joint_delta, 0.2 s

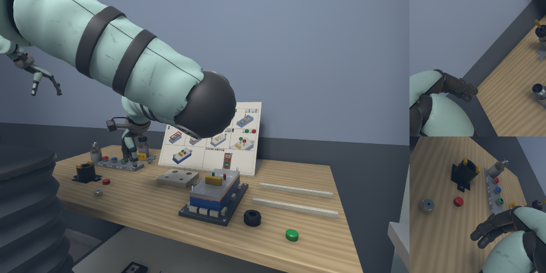R joints 26 54 -47 124 70 -66 21, 344 -131 123, 0 0 -100, 51 86 0, 46, tips 13 10 104, 20 69 105, 6 69 105. L joints 30 92 -22 121 93 -77 66, 429 361 328, 0 0 -100, -100 0 0, 81, tips 13 10 103, 18 -89 104, 3 -90 105. Torso joints 400. Base. Camera -129 -592 321, 89 41 -21, 41 -91 -3

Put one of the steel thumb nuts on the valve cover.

R541448464479538476444501t500499500i500500499m500499500 L499500500500499502499500 B500500500
